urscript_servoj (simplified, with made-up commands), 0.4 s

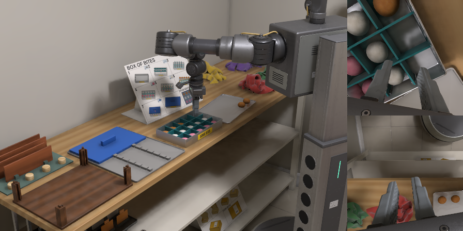R joints 139 42 -122 137 -67 26 142, 382 -280 316, 1 0 -100, -62 78 0, 20. L joints 92 51 -114 117 -70 -9 45, 430 344 75, 0 0 -100, 94 -33 0, 37. Torso joints 763. Camera -1439 1388 991, 82 -41 -41, -45 -89 -1
right: servoj([2.4294, 0.7343, -2.1288, 2.3923, -1.1613, 0.4539, 2.4763])
right: rq_move(209)
left: servoj([1.6074, 0.8937, -1.9844, 2.0505, -1.2182, -0.1564, 0.7899])
left: rq_move(169)
set_torso([0.763])

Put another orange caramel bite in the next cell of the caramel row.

right: servoj([2.4350, 0.7349, -2.1272, 2.3895, -1.1631, 0.4619, 2.4736])
left: servoj([1.5969, 0.6233, -1.9550, 2.0113, -1.2261, -0.1350, 1.0249])
set_torso([0.760])
